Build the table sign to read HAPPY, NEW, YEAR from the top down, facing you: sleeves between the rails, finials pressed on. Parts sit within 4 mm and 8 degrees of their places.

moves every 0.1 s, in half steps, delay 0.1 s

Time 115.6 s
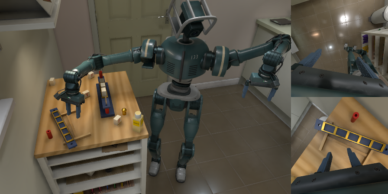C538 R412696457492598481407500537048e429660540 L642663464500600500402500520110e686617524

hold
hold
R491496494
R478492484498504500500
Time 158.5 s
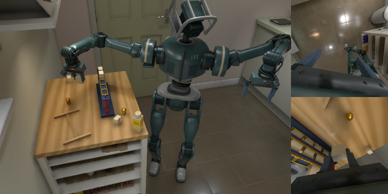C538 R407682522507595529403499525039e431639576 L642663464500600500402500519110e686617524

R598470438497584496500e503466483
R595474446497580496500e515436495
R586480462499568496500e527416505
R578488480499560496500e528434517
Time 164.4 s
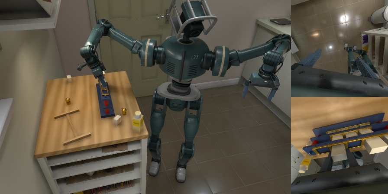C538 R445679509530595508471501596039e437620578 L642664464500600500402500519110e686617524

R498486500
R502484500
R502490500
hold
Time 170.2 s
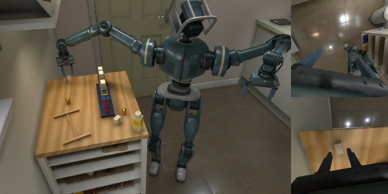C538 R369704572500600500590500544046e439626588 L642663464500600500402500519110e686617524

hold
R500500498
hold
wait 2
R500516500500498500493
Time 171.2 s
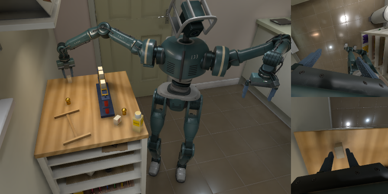C538 R369710572500600500589500545039e438629587 L642663464500600500402500519110e686617524

R500516498
R500508500
R500502500
hold
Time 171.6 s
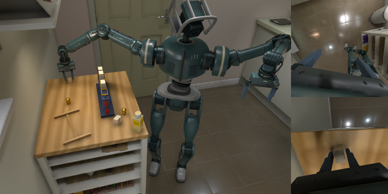C538 R369714572500600500589500545039e437630587 L642663464500600500402500519110e686617524

R500500500500500500461
R500500500
hold
hold
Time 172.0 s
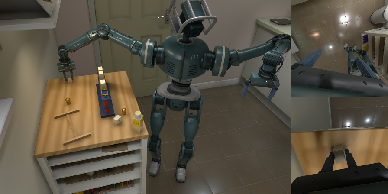C538 R369714572500600500589500545026e437630587 L642663464500600500402500519110e686617524

hold
hold
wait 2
R500482500
R504464497
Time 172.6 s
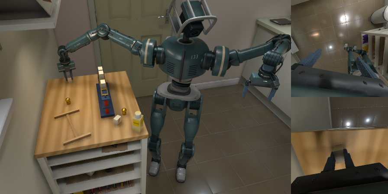C538 R369714572500600500589500545025e437630587 L642663464500600500402500519110e686617524

R513458481
R525458460500494500500
R538460437500468500500e518470511
R549460421500438500500e519474513
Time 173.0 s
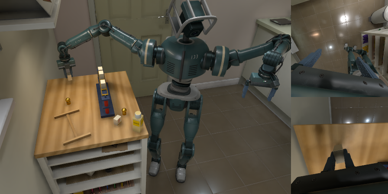C538 R372705566500600501587500549025e439625588 L642663464500600500402500519110e686617524

R554462412500424500500e514480507
R554464412500420500500
R554466412500420500500
R554466412498422500500
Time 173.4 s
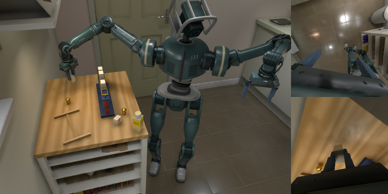C538 R384697546500600501546500589025e442620589 L642663464500600500402500519110e686617524

R554466412500422500500
R554466412500422500500
R555466409500420498500e482520481
R556466411500420498500e477528476
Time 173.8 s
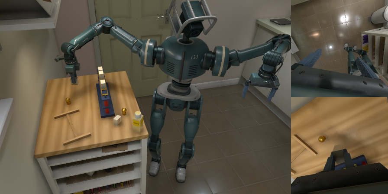C538 R396689526499600500488500599025e441620587 L642663464500600500402500519110e686617524

R554466412500420498500e473530467
R552466414500424500500e469536459
R546470424500434500500
R540474435500442500500
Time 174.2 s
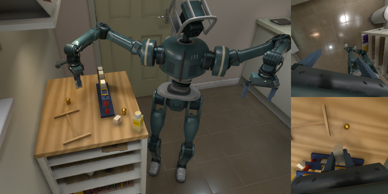C538 R407681507500600500434500575025e435626579 L642663464500600500402500519110e686617524

R537476442498446498500
R542476445498446498500e489508455
R549478447500446500500e502468459
R561480459500444500500e506464468
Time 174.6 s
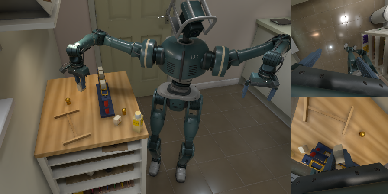C538 R416676495501600500409501542025e430633569 L642663464500600500402500519110e686617524

R573486479500442498500e502488487
R577492499500442498500e498504502
R576498515500444498500e496516511
R572502522500450498500
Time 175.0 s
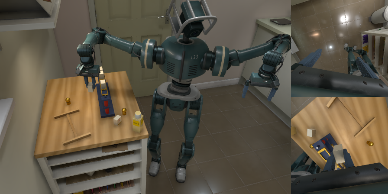C538 R432674491501600500400501499025e431629565 L642663464500600500402500519110e686617524

R569504521500458500500
R556508517502472500500
R533510510
R513510504
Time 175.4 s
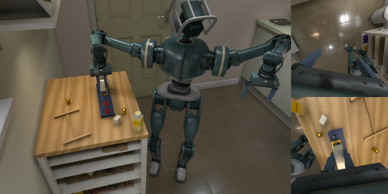C538 R446675495501600501404501472025e430633568 L642664464500600500402500519110e686617524

R504506501
hold
hold
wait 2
R500508500500498500500
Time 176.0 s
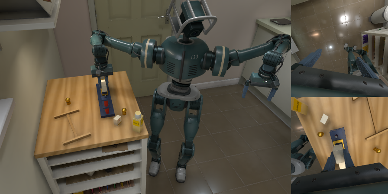C538 R446676496501600501404502473025e430633568 L642663464500600500402500519110e686617524

R500514500500498502500
R500516500
R500514500
R500514500
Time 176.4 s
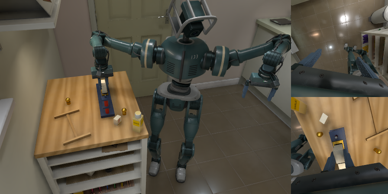C538 R447678496501600501404501472025e430635567 L642663464500600500402500519110e686617524

R500512500
hold
hold
hold
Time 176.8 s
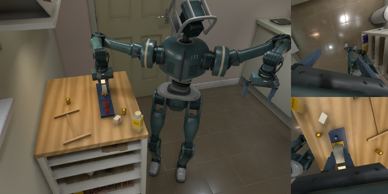C538 R447681496501600501404501472025e429637567 L642663464500600500402500519110e686617524

R500500500502500500514
hold
R500500500500500500500
hold
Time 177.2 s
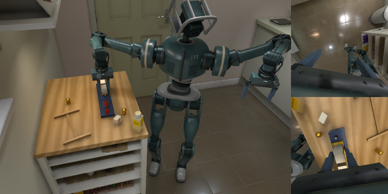C538 R447681496501600502404501472039e429636567 L642663464500600500402500519110e686617524

R500490500500500500507
R500474500
R505460495
R511454485
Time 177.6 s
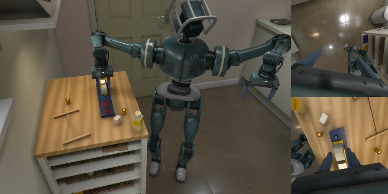C538 R447677495501600502404501472046e430634567 L642663464500600500402500519110e686617524

R519464472503510504500
R530486457509530506500
R540508447516550511500
R546524442523566512500
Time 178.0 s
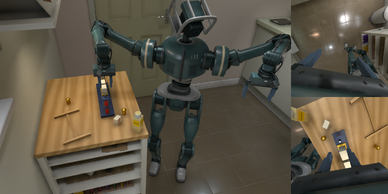C538 R453672487496600509400497493046e438611555 L642663464500600500402500519110e686617524

R548538442527574511500e556448373
R544550446528576509500e532500375
R539566451523562504500e511538394
R531584459512534500500e497556421
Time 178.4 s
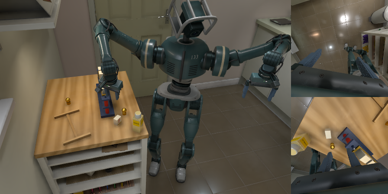C538 R462682475501595531410487542046e446608528 L642664464500600500402500519110e686617524

R521590471504512499500e495552444
R511582484500504500500e496538462
R505564493
R500540498
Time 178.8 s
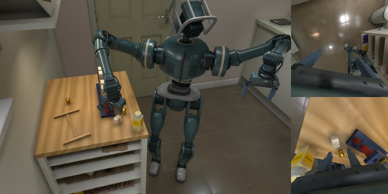C538 R465698470503594533413486547046e446616519 L642663464500600500402500519110e686617524

R498522500
hold
hold
hold
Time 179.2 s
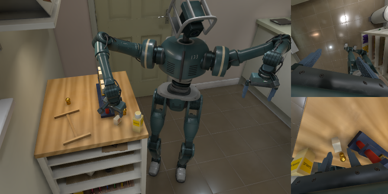C538 R465702470502595532413486547046e446618517 L642663464500600500402500519110e686617524

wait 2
R500518500500500500497
R502536500502498498500
R502544500
R500542500500500500500
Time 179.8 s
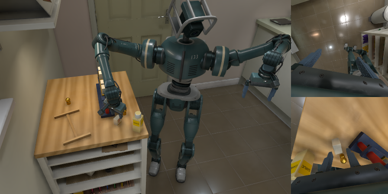C538 R465706470503594533412487546043e446619516 L642663464500600500402500519110e686617524

R500530500
R500518500
R500510500
hold
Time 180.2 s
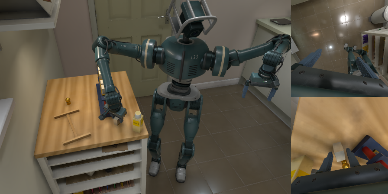C538 R466713470503594533412487546043e446622514 L642663464500600500402500519110e686617524

hold
R500498500500500500460
R500498500500500500460
R500500500500500500460
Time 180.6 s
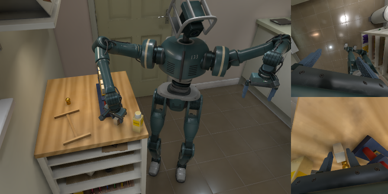C538 R466713470503594533412486546038e446622513 L642663464500600500402500519110e686617524

R500500500500500500467
hold
hold
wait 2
R500480500
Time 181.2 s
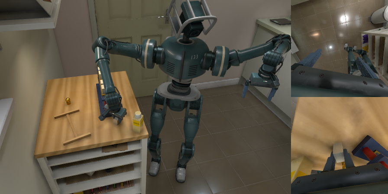C538 R466713470503594533412486546025e446622513 L642663464500600500402500519110e686617524

R500456500
R500430502
R500412510e495468536
R500412533500496500500e485470556
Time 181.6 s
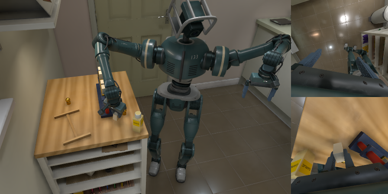C538 R466702471503595533412487546025e446618517 L642663464500600500402500519110e686617524

R500424559500490498500
R497438586499480496500
R497452607499470496500
R499462616499466494500
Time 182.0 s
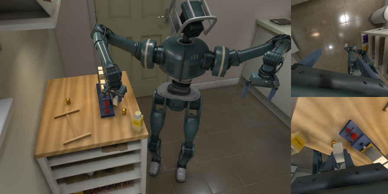C538 R466685489501595531406490533025e439613539 L642663464500600500402500519110e686617524

R497466617501464494500e455554613
R491468610501464494500
R484470593501466496500
R478478564501474496500
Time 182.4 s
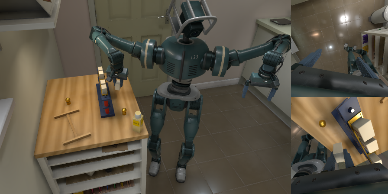C538 R465679509498596529401495511025e432624557 L642663464500600500402500519110e686617524

R470484534504482497500e490548533
R467486521504484497500e502508530
R465488521502486498500e508490541
R464490525502486498500e513482544
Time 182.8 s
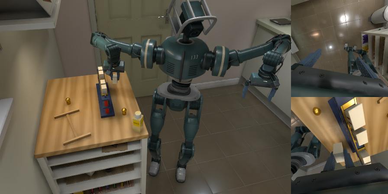C538 R459675517496595529400497495025e429636567 L642663464500600500402500519110e686617524

R465492527500486498500e518474551
R467496527500486498500e525462554
R471498526502482498500e528458547
R460500514501480496500e527458531
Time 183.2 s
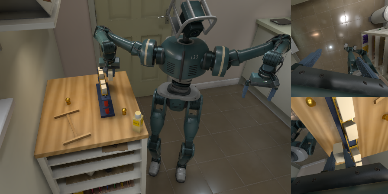C538 R451674524494595529402499482025e435628580 L642663464500600500402500519110e686617524

R442504493501482496500e521460512
R440506483502486498500e513466495
R461510487e507478493
R482508493e504488497
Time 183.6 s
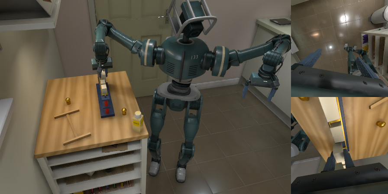C538 R440675522494595529404502472025e438621581 L642663464500600500402500519110e686617524

hold
hold
hold
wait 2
R500508500503500504500e501492494
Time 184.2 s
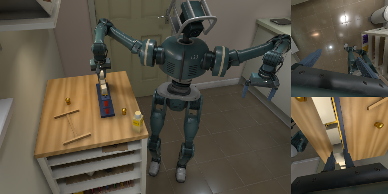C538 R439676522493595529404501472025e438620581 L642663464500600500402500519110e686617524

R500514498505500505500e502484491
R500516498e504484491
R500514500e505486497
R500512500e504492499
